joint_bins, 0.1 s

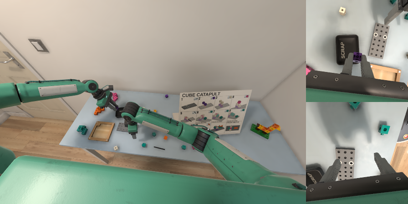R joints 43 -3 -73 92 42 -102 159, 423 158 846, 1 4 -100, -98 -21 -2, 84. L joints 87 63 -113 101 109 -49 117, 546 308 894, 2 -45 -89, -100 -4 -1, 19. Torso joints 700. Base. Head 6 50. Camera 132 11 1486, 64 7 -77, 11 -99 0

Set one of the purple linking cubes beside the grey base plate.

128 124 130 118 126 129 136 194 128 128 128 128 128 128 128 0 128 128 128 128 128 128
